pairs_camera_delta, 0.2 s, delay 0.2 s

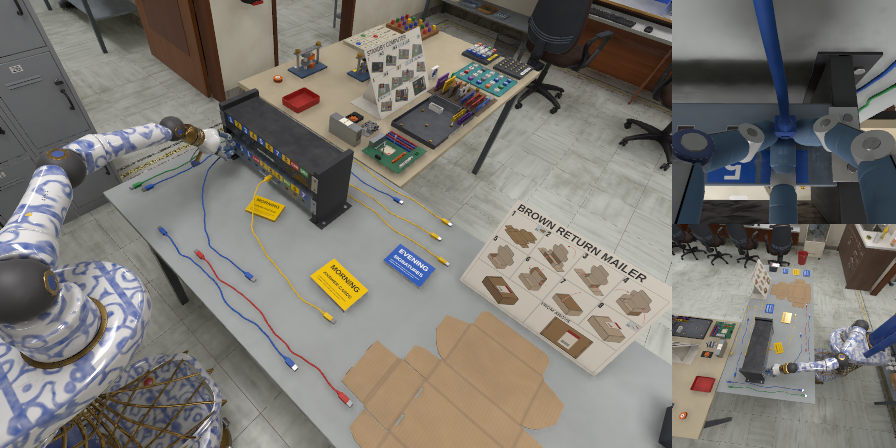R -385 -276 1304, 44 5 90, -38 -90 23, 6, tips 0 -13 145, 13 8 145, -4 2 145. Base. Camera 944, 8 -64 -77

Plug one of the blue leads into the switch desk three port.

position x=+4 y=-4 z=+4 rotation rx=+0.3 ry=+0.1 rz=-0.1 grip=-6 thumb thumb_x=+1 thumb_y=+15 thumb_z=-9 index index_x=-16 index_y=-15 index_z=-13 middle middle_x=+10 middle_y=-6 middle_z=-7 | base forward=+0 left=+0 turn_left=+0.0
